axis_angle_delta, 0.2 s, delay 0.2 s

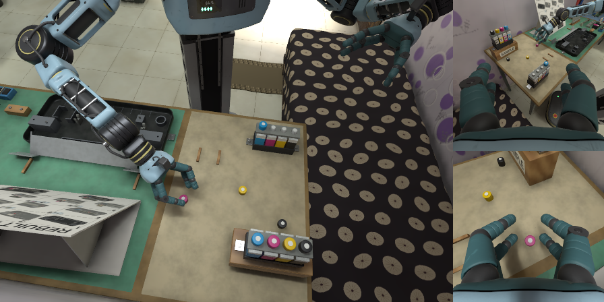R 535 -226 66, 58 49 -66, 64 -77 -1, 38, tips 19 -27 131, 19 27 131, -19 27 131, -19 -27 131. L 421 278 291, 32 -85 -41, -94 -35 1, 112, tips 19 66 131, 19 -66 131, -19 -66 131, -19 66 131. Base. Camera 785 -204 679, -48 17 -86, 29 96 3

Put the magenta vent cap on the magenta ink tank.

right position: 0.1 -0.4 -1.1; rotation: -0.60 0.02 -0.80 0.5; gripper: 3.7; thumb: 0.0 0.0 0.0; index: 0.0 0.0 0.0; middle: 0.0 0.0 0.0; ring: 0.0 0.0 0.0
left position: 0.0 0.0 0.0; rotation: -0.06 -1.00 -0.05 0.1
base: 0.0 0.0 0.0
